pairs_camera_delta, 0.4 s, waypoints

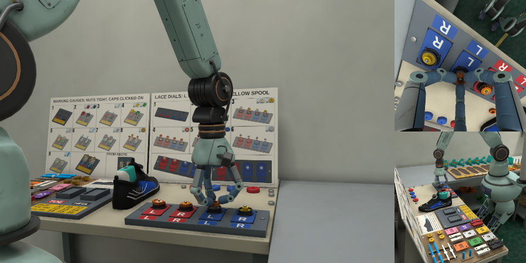R 39 160 689, 4 99 10, -97 1 26, 17, tips 0 -16 132, 15 8 132, -15 8 132. Base. Camera 265, -4 -99 -10

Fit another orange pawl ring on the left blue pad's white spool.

position x=+0 y=+4 z=+0 rotation rx=+0.0 ry=-0.2 rz=+0.0 grip=-15 thumb thumb_x=+0 thumb_y=+4 thumb_z=-3 index index_x=-7 index_y=-3 index_z=-4 middle middle_x=+6 middle_y=-4 middle_z=-4 | base forward=-1 left=+0 turn_left=+0.0
